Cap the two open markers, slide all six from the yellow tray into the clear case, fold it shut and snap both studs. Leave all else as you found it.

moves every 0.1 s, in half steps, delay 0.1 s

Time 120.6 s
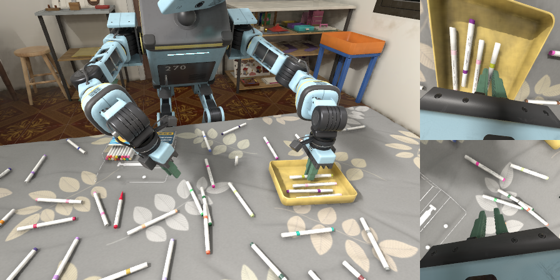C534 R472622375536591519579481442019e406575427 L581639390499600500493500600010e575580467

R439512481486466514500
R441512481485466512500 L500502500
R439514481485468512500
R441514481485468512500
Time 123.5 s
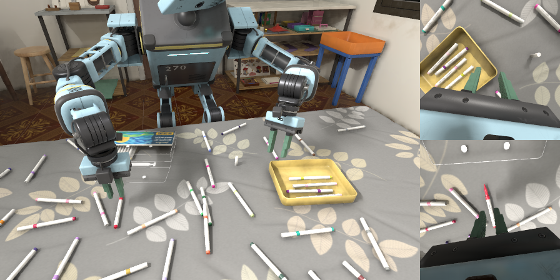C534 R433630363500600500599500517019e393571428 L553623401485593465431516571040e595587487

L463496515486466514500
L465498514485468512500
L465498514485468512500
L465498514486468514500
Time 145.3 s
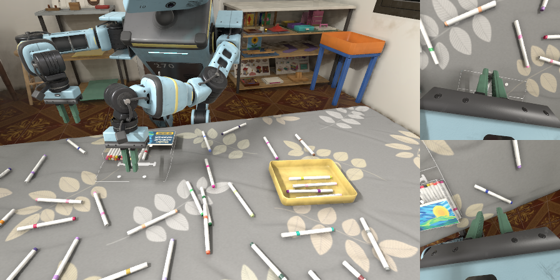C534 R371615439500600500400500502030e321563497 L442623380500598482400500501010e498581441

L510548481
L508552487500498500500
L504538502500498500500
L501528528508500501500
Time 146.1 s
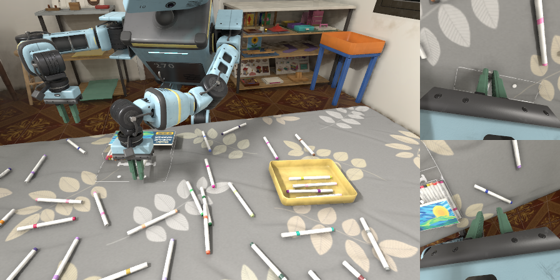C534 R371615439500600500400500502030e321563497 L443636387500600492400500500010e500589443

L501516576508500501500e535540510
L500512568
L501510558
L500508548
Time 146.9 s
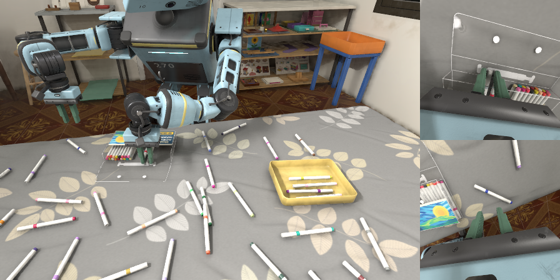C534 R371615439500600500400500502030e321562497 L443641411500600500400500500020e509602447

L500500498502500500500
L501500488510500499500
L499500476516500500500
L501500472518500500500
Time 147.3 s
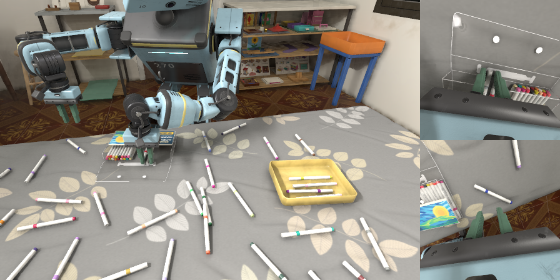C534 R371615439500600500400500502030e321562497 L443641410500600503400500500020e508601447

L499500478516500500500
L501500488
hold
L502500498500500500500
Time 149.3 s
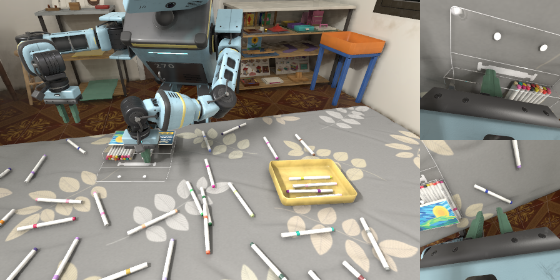C534 R371615439500600500400500502030e321563497 L444640411500599514400500500000e507597445

L536440478500496500540e539448475
L565450484498486498534e576454477
L589472487498476498500e599460482
L601490488500470498500e606472493
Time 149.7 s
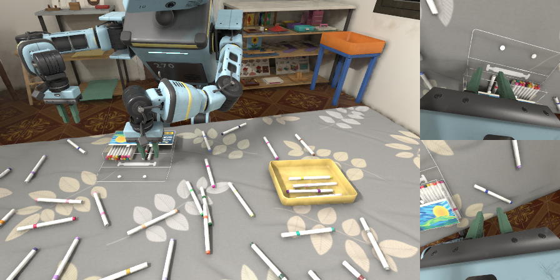C534 R371615439500600500400500502030e321563497 L451629405500599513400500495040e514587440

L605496489500468498500e601490506
L607500489500468498500e594504515
L605500487498468498500e589504521
L605502487498466496500e582502524
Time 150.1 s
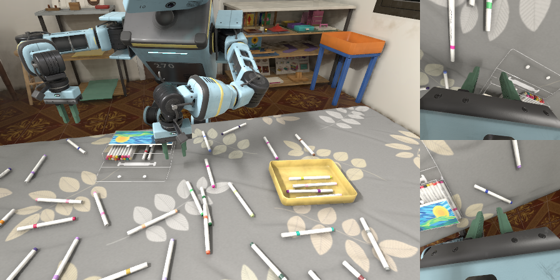C534 R371615439500600500400500502030e321563497 L474627402498599512404501472046e536584440

L605502487498466496500e578500527
L607502487500466496500e576498531
L607500487500466498500e570494532
L607500489498466498500
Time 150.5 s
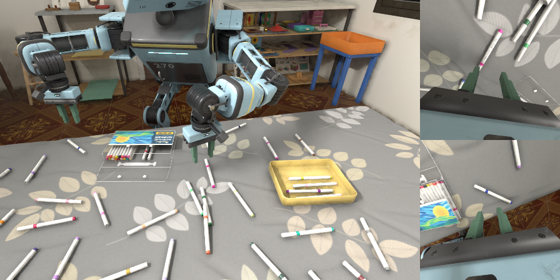C534 R371615439500600500400500502030e321563497 L496627400497600509414502449046e554584446

L605500489498468496500
L605500487498468496500
L597500488498470498500
L562500493500482498500
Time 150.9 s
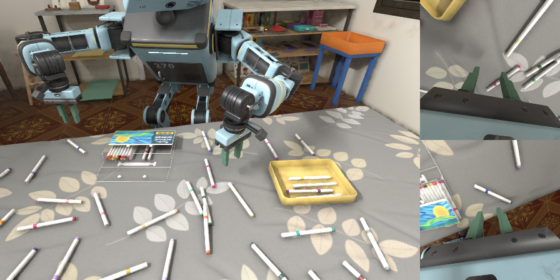C534 R371615439500600500400500502030e321563497 L519627397497600507429503429046e567583454

L522500497
hold
L500500500500500500500
L506500499500496500500
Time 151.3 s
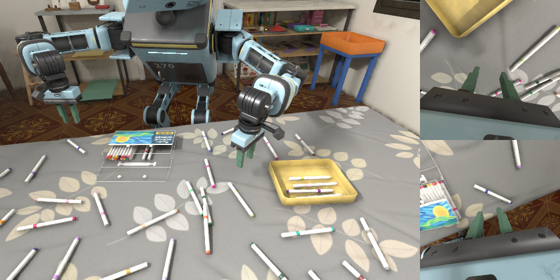C534 R370615439500600500400500502030e321563497 L527627396497600507435503424046e571582456

L544500495498486498500
L583502490498474498500e535484526
L605502489498468498500
L607500489498466498500
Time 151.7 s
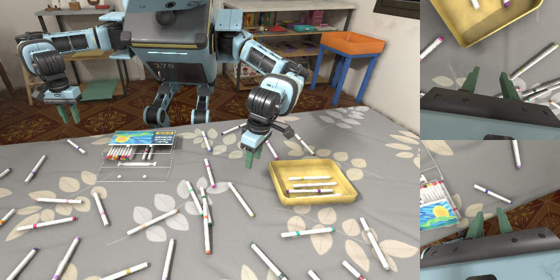C534 R371615439500600500400500502030e321563497 L537628395497600505443503418046e575581459

L605500489498466498500
L605500487498468496500
L607500487498468496500
L603500487498468496500
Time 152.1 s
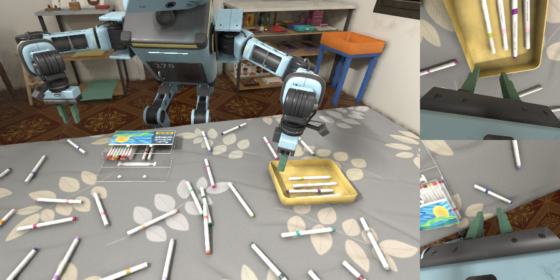C534 R371615439500600500400500502030e321563497 L560627392497600503466502406046e581579465

L607500489498466496500e511482505
L601500488498468496500
L591500489498472498500
L571500491498478498500
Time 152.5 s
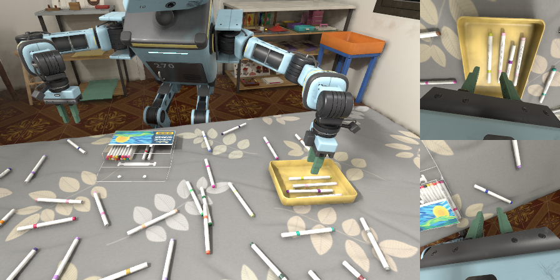C534 R371615439500600500400500502030e321563497 L583627390499600501490501401046e583576466

L552500494498484498500
L534500496500488498500
L526500495500492498500
L524500497500494498500
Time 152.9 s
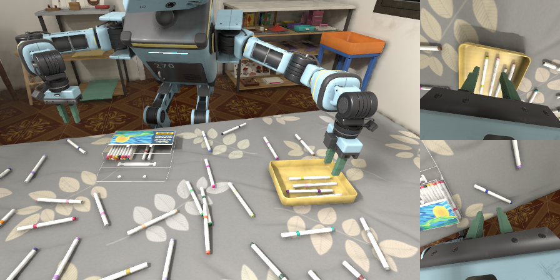C534 R371615439500600500400500502030e321563497 L595627388499600500504500400046e581575464

L514500498500496498500
L504500500
hold
hold
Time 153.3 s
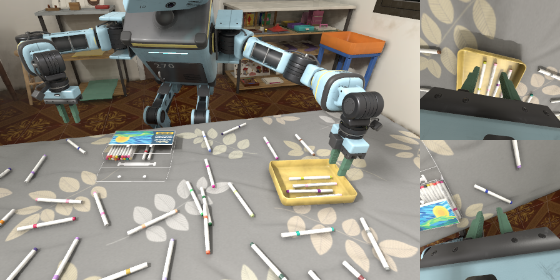C534 R371615439500600500400500502030e321563497 L598627388500600500507500400046e580574463

hold
L498522500500500500504
L496544498
L494550499
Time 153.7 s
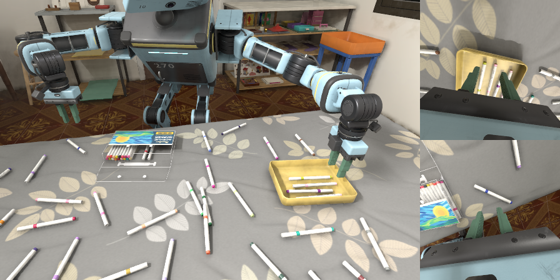C534 R371615439500600500400500502030e321563497 L598630388500600500507500400050e580575463

L496542498498498500500
L500534500
L500530500
L500518500
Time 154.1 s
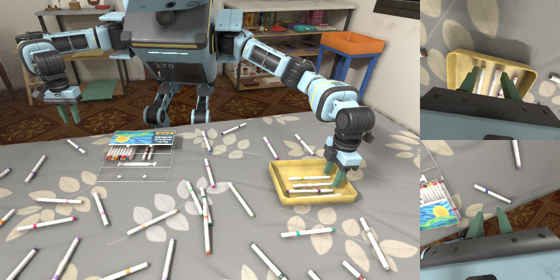C534 R371615439500600500400500502030e321563497 L597639388500600500508500400050e579579463

hold
hold
L500500500500500500460
L500500500500500500460
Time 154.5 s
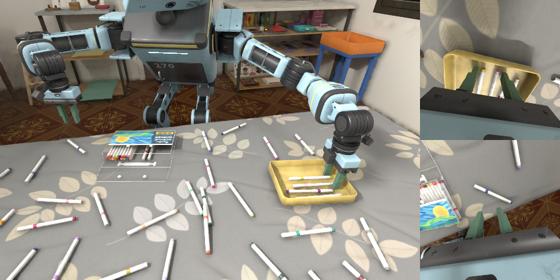C534 R371615439500600500400500502030e321563497 L597641388500600499507499400047e579580463

L500500500500500500460
hold
hold
hold
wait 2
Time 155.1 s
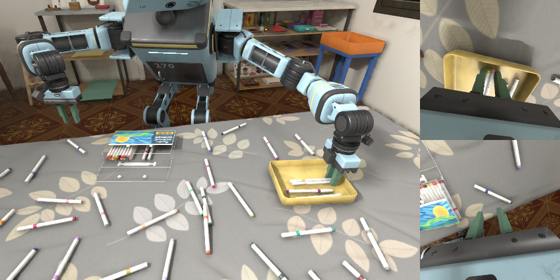C534 R371615439500600500400500502030e321563497 L597641388500600499507499400020e579580463

hold
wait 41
L500494500
L500466500
L494436499500502500500
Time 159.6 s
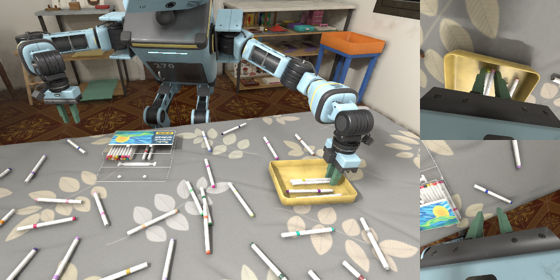C534 R371615439500600500400500502030e321563497 L597640388500600499507499400020e579580463

L471428497500510500500
L443442497500518500500e511480507
L417466494500526498500e506488503
L401488494500532498500
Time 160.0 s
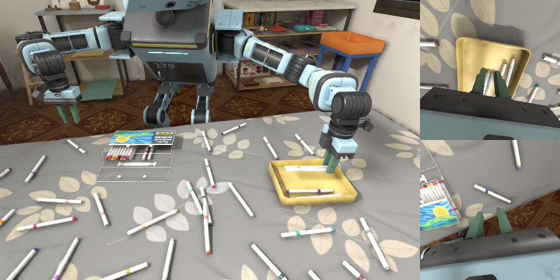C534 R371615439500600500400500502030e321562497 L589626387501600499498499400020e581576464

L390500491500536500500
L388500491498536500500
L390500491498536500500
L390500493498536500500
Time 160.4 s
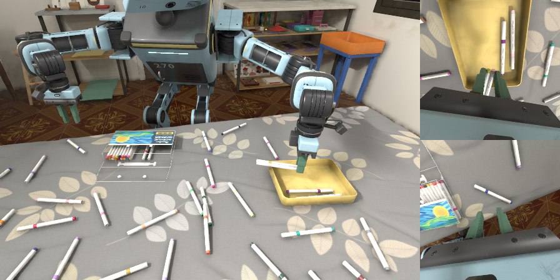C534 R371615439500600500400500502030e321563497 L566626386502600497472498404020e580577463

L388500493500536498500
L392500493500534498500e464504470
L392500491498534498500
L390498491498536500500
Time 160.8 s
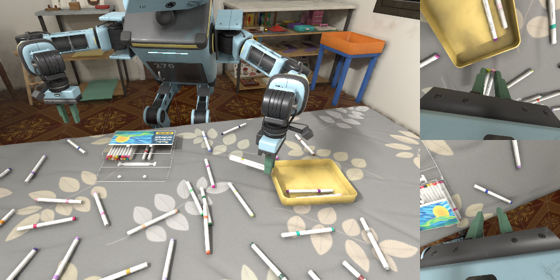C534 R371615439500600500400500502030e321563497 L542626384502600496448498415020e573579457

L390500493498534500500
L390500493498534498500
L390500491498536498500e439500463
L392498491498536498500e435496464
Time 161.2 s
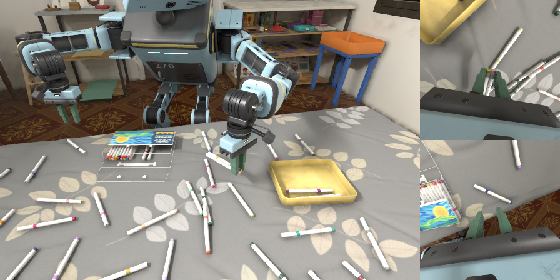C534 R371615439500600500400500502030e321563497 L518626382502600494427498431020e562581449

L390498491498536500500e429496464
L388500493498534498500
L392500493498534498500
L390500493498534498500
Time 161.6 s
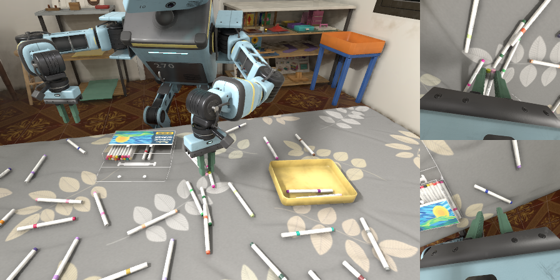C534 R371615439500600500400500502030e321563497 L494626381502600492412498453020e547580442

L390498491498536500500
L390500493498536498500
L390500493498534498500e404482487
L392500493498534498500e403478494
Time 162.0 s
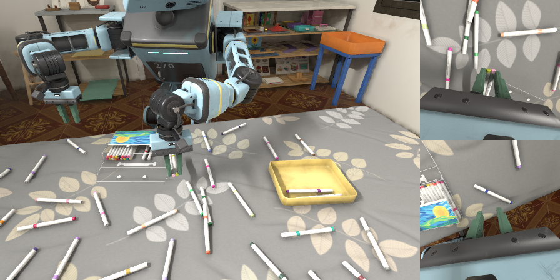C534 R371615439500600500400500502030e321563497 L471626379501600491402499478020e527579438

L403510494498532500500
L421522495498526500500
L453538498500514500500
L482546498500506500500
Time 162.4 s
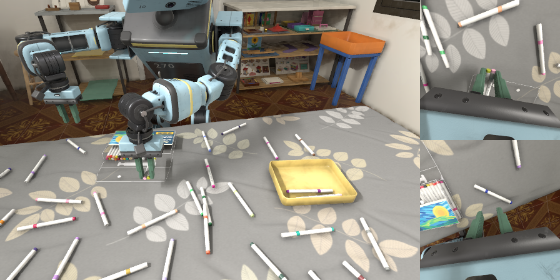C534 R371615439500600500400500502030e321563497 L451629378500599490400500499020e507576438

L496534498
hold
hold
hold
hold
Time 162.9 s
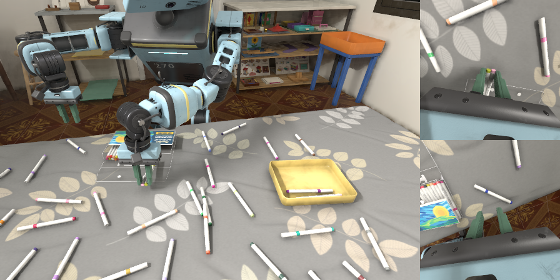C534 R371615439500600500400500502030e321563497 L450634377500599490400500500020e503579439

hold
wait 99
L501506528504500500500
L501512556510498499500
L500516570512498499500
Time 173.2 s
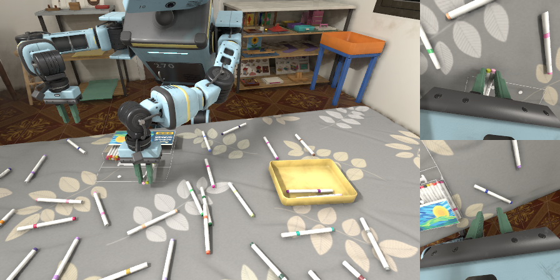C534 R371615439500600500400500502030e321563497 L450635381500600492400500500020e505580439

L499516575514500500500e538522501
L501516576510500501500
L501514574
L498512569
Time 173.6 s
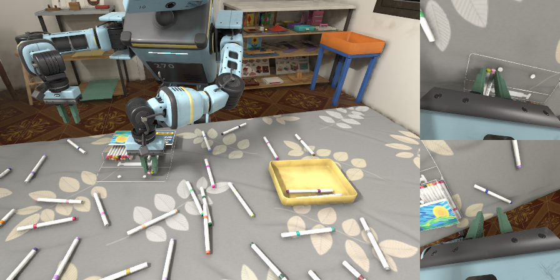C534 R371615439500600500400500502030e321563497 L451639397500600499400500499020e514586439

L499508559
L500506546
L500506536502500500510
L500504520
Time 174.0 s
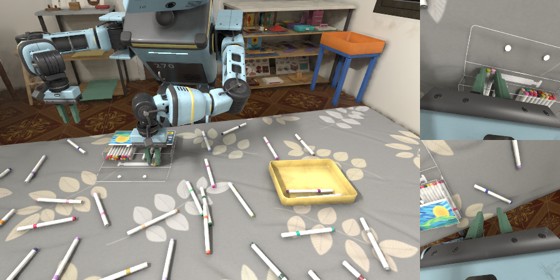C534 R371615439500600500400500502030e321563497 L450640409500600499400500499020e520591441

hold
L500500502500500500500
L500500498502500500500
L500502484508500501500
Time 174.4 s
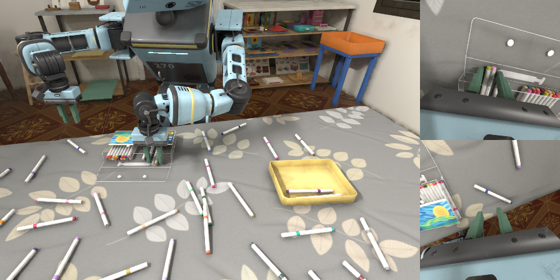C534 R371615439500600500400500502030e321563497 L450641411500600500400500499030e521592441

L498502470516500500500
L500502468518500500500
L499500474516500500500
L500500486510500501500
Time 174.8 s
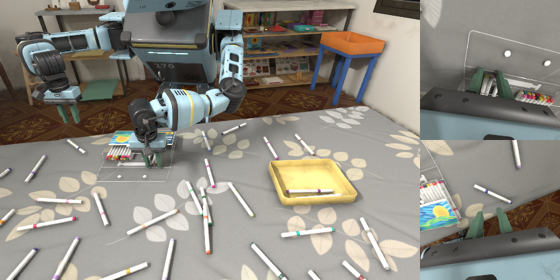C534 R371615439500600500400500502030e321563497 L450641405500599511400500499030e516590441

hold
hold
L500500500498500500470
hold
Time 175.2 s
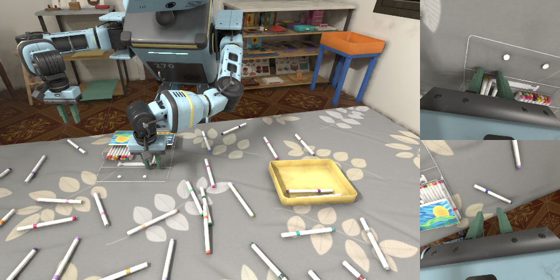C534 R371615439500600500400500502030e321563497 L450641404500599514400500499030e513589440

hold
hold
L500500502
L500500520
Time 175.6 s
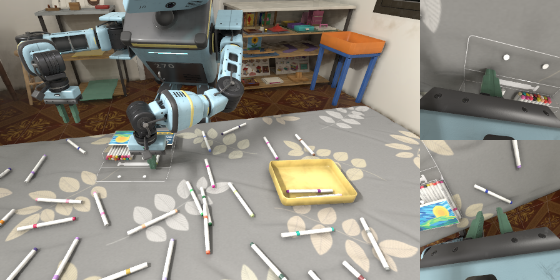C534 R371615439500600500400500502030e321563497 L450641404500599513400500499000e514589440

L501500538e520506502
L501500540
L500500532
L500500518
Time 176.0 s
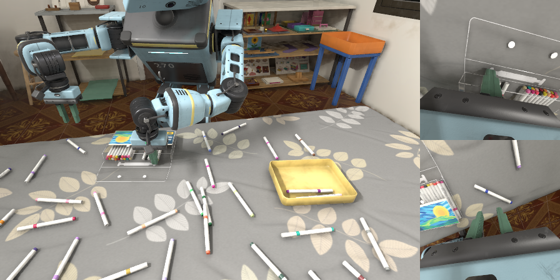C534 R371615439500600500400500502030e321562497 L450641411500599513400500499000e517590441

L500496502
L501484478
L505468459502500500540
L519446459500502500540
